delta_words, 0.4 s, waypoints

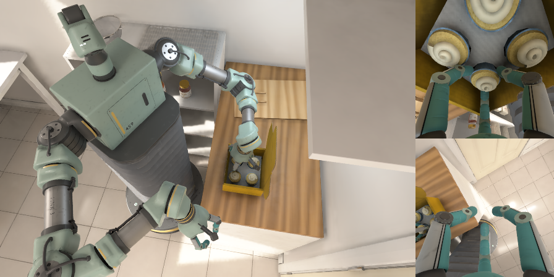R -19 831 122, 37 91 -21, -88 27 -39, 33, tips 0 -25 147, 21 12 147, -22 12 147. L 113 1049 473, -8 99 11, -38 7 -92, 49, tips 0 32 146, 28 -16 147, -29 -17 146. Base. Camera 1099, -2 87 49, 100 2 0

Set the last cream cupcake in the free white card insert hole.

R away 1 cw 1 open 1t500500500i500500500m500500500 L down 3 tipaway 0 open 8t500505500i503497500m496498500 B500500500
